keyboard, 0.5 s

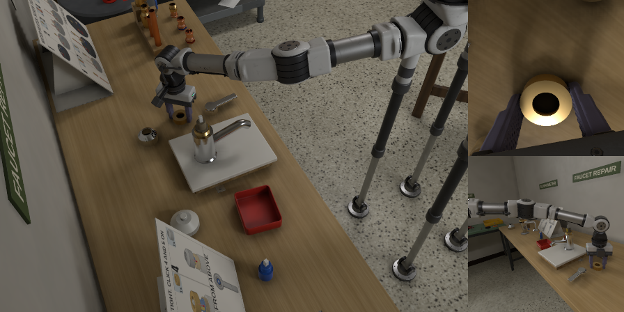R -213 1055 1019, 1 100 -1, -95 1 30, 50. Base. Camera 1068, -3 78 63, 100 4 0

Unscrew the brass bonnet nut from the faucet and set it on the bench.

> r5 z20
